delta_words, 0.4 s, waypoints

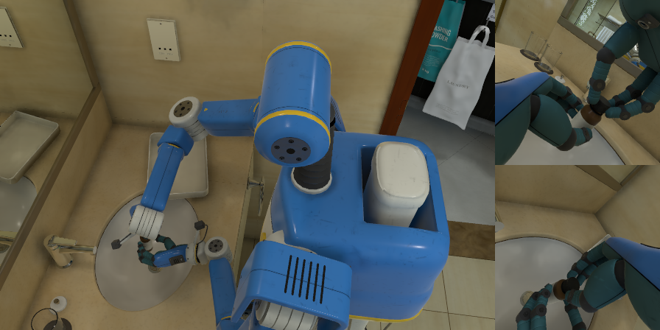R -299 1146 687, 0 100 0, -36 0 93, 14, tips 11 32 123, 24 61 126, 7 61 125. L -297 1193 680, -72 24 65, 67 1 74, 24, tips 13 -27 123, 22 -65 126, 4 -66 126. Base. Camera 1274, 0 78 63, 100 0 0

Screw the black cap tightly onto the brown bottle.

R right 1 up 1 cw 3 close 14t514524491i497485494m499489496 L right 0 tipaway 0 close 14t505474491i499520492m500512495 B500500500
